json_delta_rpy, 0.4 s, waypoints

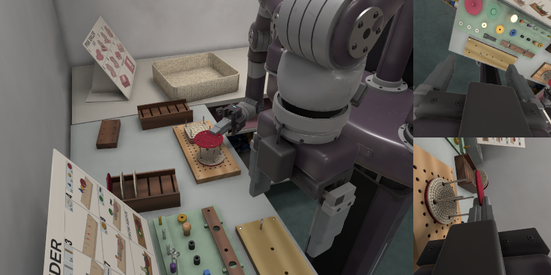R 168 -374 105, 95 31 -7, 7 0 100, 4. L 429 198 420, 0 0 -100, 0 -100 0, 94. Base. Camera 651 378 718, -42 -70 -58, -86 51 1

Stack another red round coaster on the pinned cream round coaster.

{"right": {"position": {"x": -5.9, "y": -1.2, "z": -7.9}, "rotation": {"roll": -0.3, "pitch": -2.1, "yaw": 0.5}, "grip": 0.00}, "left": {"position": {"x": 0.4, "y": -0.1, "z": -0.2}}}
